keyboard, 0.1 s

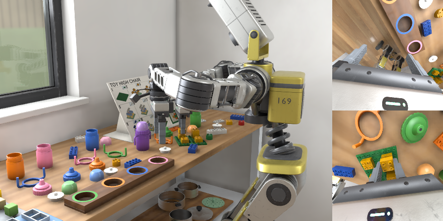R 72 498 1700, 0 100 0, -16 0 99, 31. L -23 373 1217, 0 100 0, -15 0 99, 110. Base. Camera 545, 0 23 97, 100 0 0

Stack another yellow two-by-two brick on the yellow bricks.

R> x10
